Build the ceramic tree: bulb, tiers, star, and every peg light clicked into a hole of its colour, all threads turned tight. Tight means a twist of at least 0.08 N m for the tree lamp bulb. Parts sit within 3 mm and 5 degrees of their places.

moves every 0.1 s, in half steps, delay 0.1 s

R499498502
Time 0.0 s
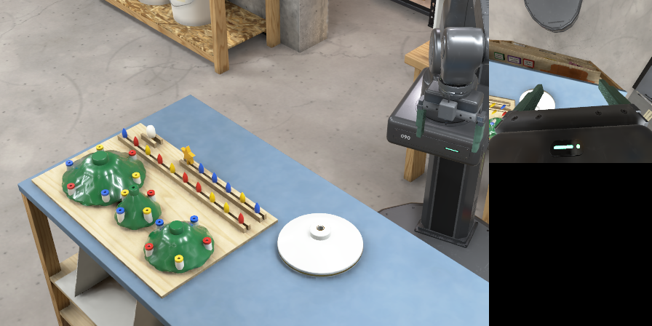C539 R598770598500600500587500451110e622675679

B503497500
B512489500
B523479500
B532471500
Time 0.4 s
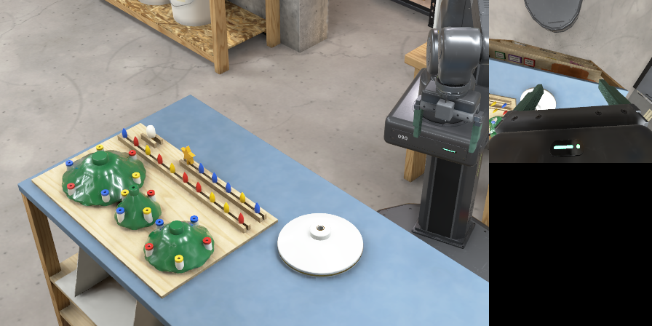C539 R592769596500600500587500451110e615675677

B539465500
B542462500
B542462500
B538465500
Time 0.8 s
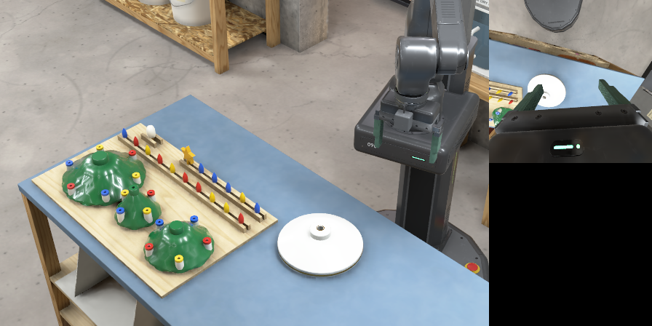C539 R568769588500600500587500451110e592675670

B531472500
B522480500
B511490500
hold
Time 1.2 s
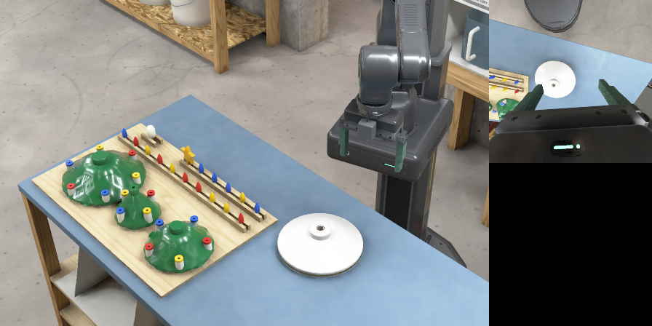C539 R554769583500600500587500451110e579675666

hold
hold
hold
hold
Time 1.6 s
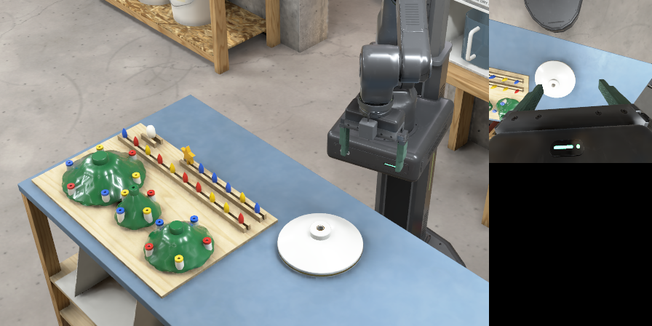C539 R555769583500600500587500451110e579675665

hold
hold
R487502511500496500460
R470506525500492500460
R448512539500486500460
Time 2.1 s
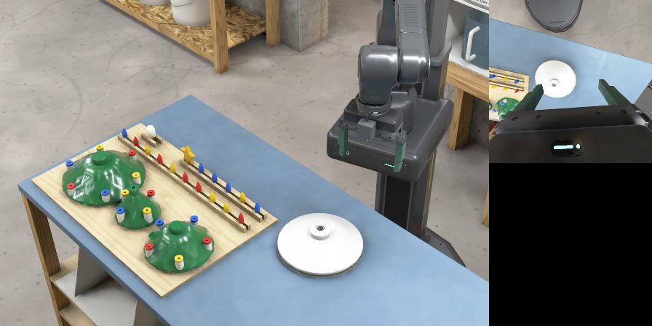C539 R553770585500600500588500453110e578675666

R431516554500478500460
R419520561500472500464
R416520564500470500500
R416520564500470500500
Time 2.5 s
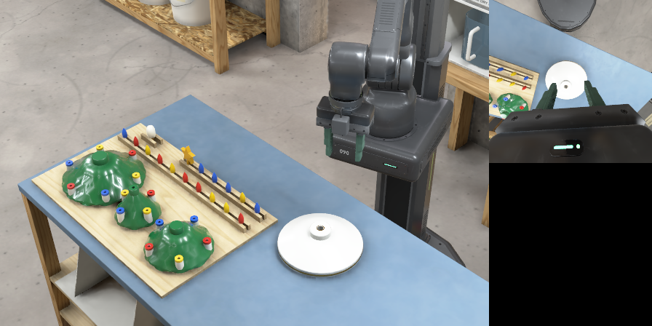C539 R535775598501600500596499472043e575674670

R414520563499468502500
R413522565499468502500
R413522565501468502500
R414520563501470502500
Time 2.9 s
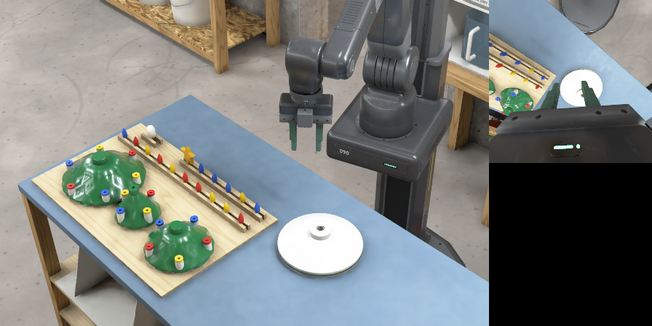C539 R516779612500600500600499496043e569674672

R414520563500470500500
R414520563500468500500
R414522563501468502500
R414520563501470502500
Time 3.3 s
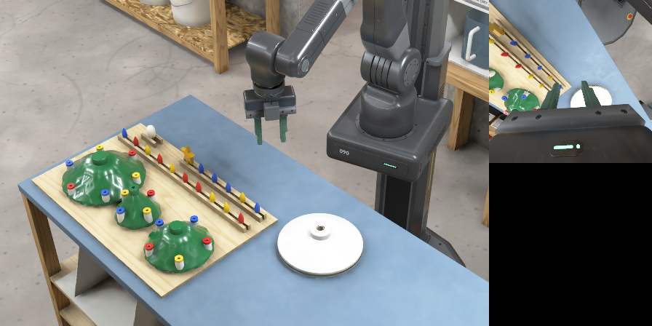C539 R499783624501600499599499517043e561676671

R414520563501470502500
R414520563499468502500
R414522563500468500500
R414522563502470501500
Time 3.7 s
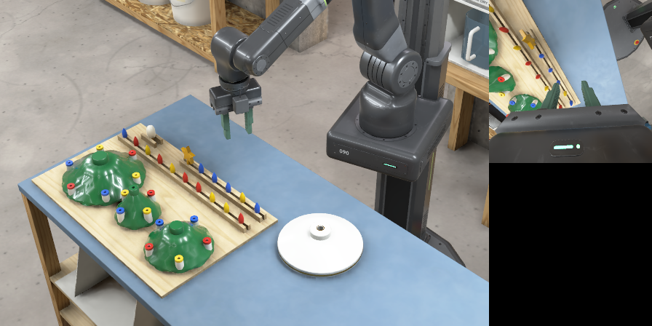C539 R480788638501600499592500540043e548679670

R416520564501470502500
R416520562499468502500
R416520562499468502500
R416522564501470502500
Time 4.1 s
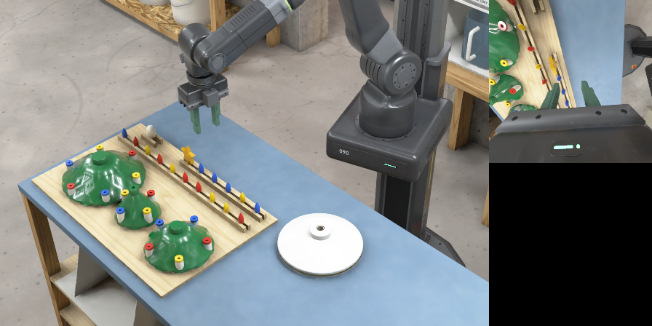C539 R460793652501600499580500561043e534685671

R416522564502470501500
R416522562500468500500
R419522561499468502500
R423520560501470502500
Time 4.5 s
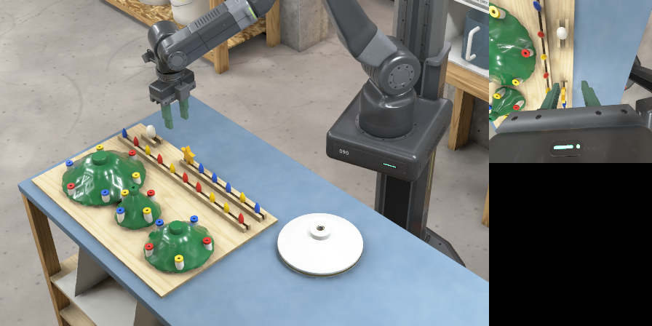C539 R439799668501600500561500580043e519694674

R429520555501474502500
R448518539499480502500
R468514526499488502500
R486516513500494500500
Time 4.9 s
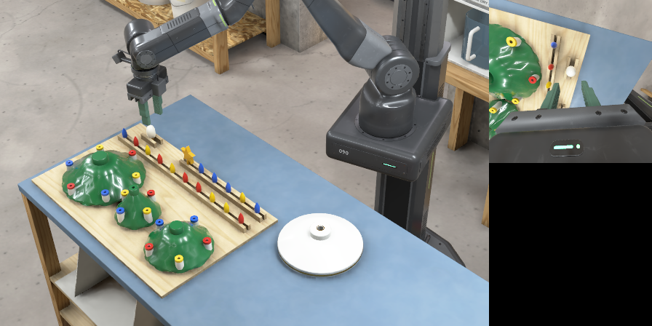C539 R427803677500600500548500588043e509701678

R497520503
R502512499
hold
R504498501
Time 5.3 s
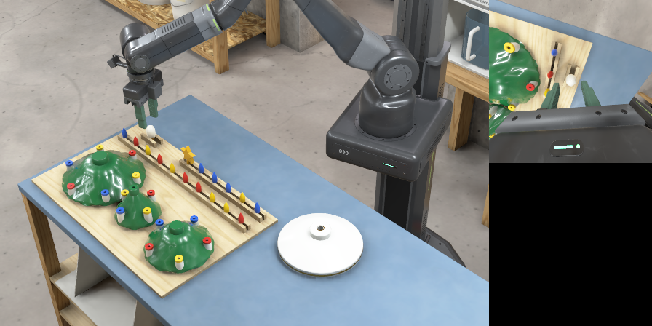C539 R426806678501600500547500589043e507703677

hold
hold
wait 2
R506496500
hold
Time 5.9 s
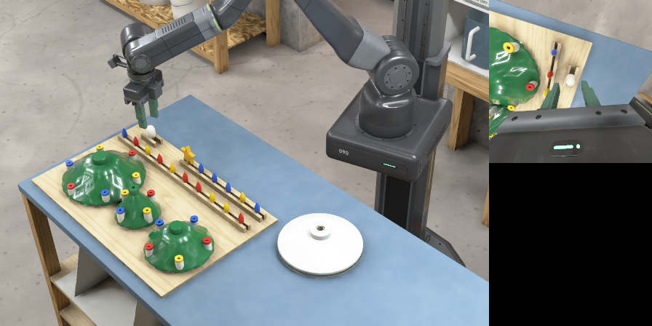C539 R426806678501600500547500588043e507703678

hold
hold
R502510501
R502522501
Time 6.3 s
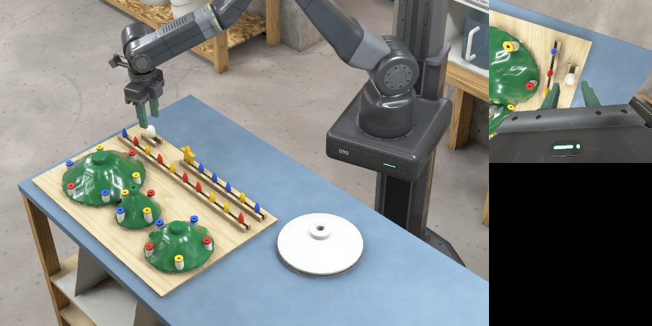C539 R426807678500600500547500588043e507703677

R501530502
R501534502
R502532501
R502526501
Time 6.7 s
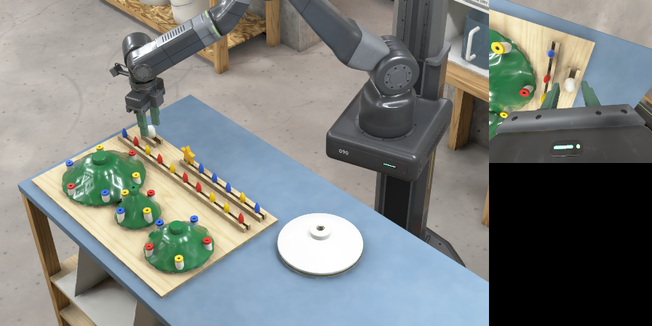C539 R426815678501600500547500588043e504706677

R502514501
hold
hold
R504496501499500502473
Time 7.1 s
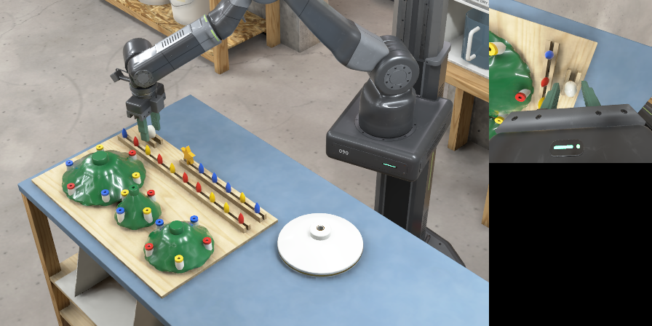C539 R426817678501600500547500588043e503707677

hold
hold
hold
hold
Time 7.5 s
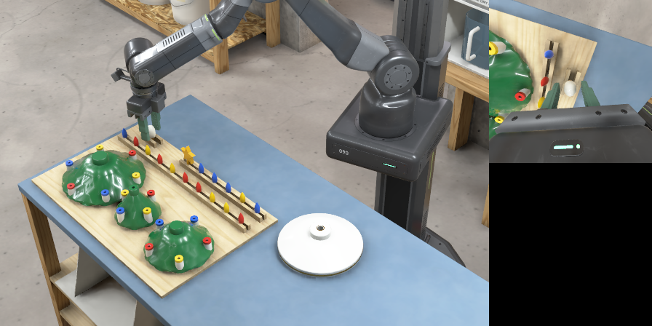C539 R426817678500600500547500588022e504706677

R502498501
R502496501
R502482501
R502466499
R510456492500498500500
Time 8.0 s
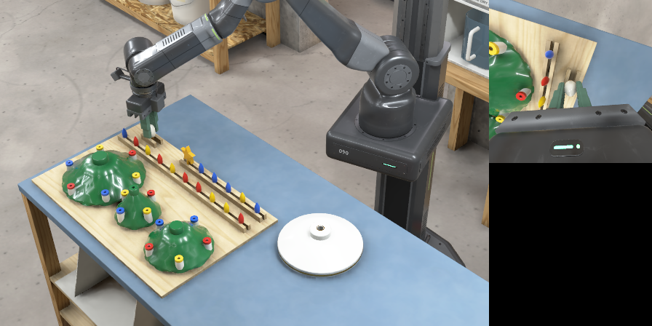C539 R426814678500600500547500588022e505705677

R521452483500492500500
R541452464500486500500
R559456446500480500500
R570462434500476500500
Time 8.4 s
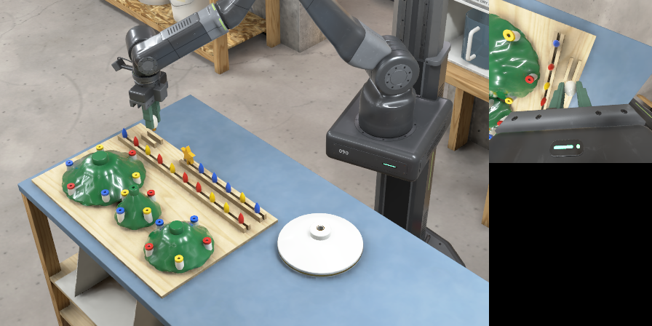C539 R432804672500600500540500592022e514697675

R573468431501476498500
R575472432501474498500
R575476432500474500500
R575478432500474500500
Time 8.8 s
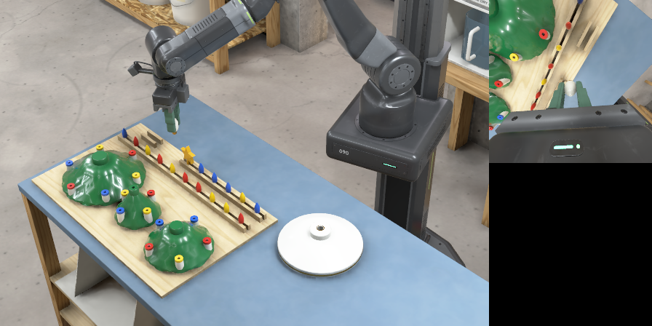C539 R448798657500600500521500598022e527689669

R575478432498474499500
R576478430498474499500
R576480430500474500500
R576482430501474498500
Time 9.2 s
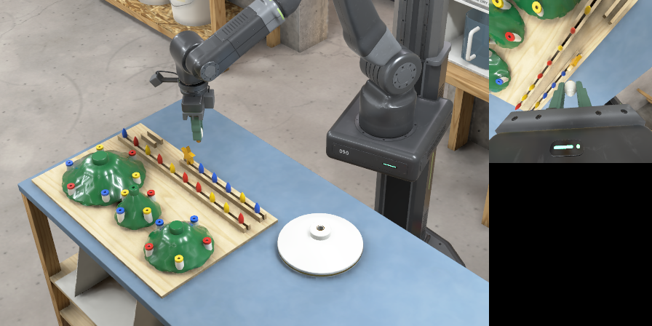C539 R464793641500600500501500600022e540684666

R574482429499476498500
R573482433498476499500
R572486435500474500500
R573490433500474500500
